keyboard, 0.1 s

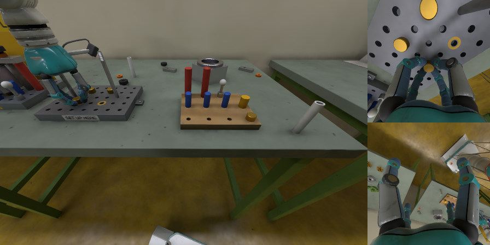R 491 -166 5, 1 100 -1, -95 1 31, 126, tips 0 -73 123, 72 0 123, 0 72 123, -72 0 123. L -294 174 297, 0 100 0, 100 0 -1, 16, tips 0 15 123, 15 0 123, 0 -14 123, -15 0 123. Base. Camera 1029, 0 66 75, 100 0 0

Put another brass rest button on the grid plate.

L> x15 thumb 0 1 0 index 2 -1 1 middle 0 -3 2 ring -2 -1 1
